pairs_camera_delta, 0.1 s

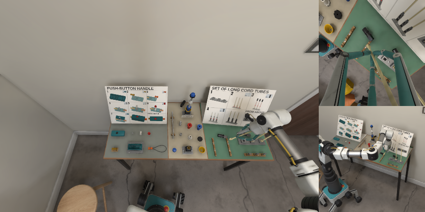R 516 197 944, -17 49 85, 98 -4 22, 4, tips 0 -10 199, 6 6 198, -5 5 198. Base. Camera 1011, -1 -54 -84

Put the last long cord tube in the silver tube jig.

position x=+41 y=-4 z=-10 rotation rx=-3.0 ry=+9.6 rz=-7.2 grip=-4 thumb thumb_x=+0 thumb_y=+2 thumb_z=+0 index index_x=-4 index_y=-3 index_z=-2 middle middle_x=+4 middle_y=-2 middle_z=-2 | base forward=+0 left=+0 turn_left=+0.0
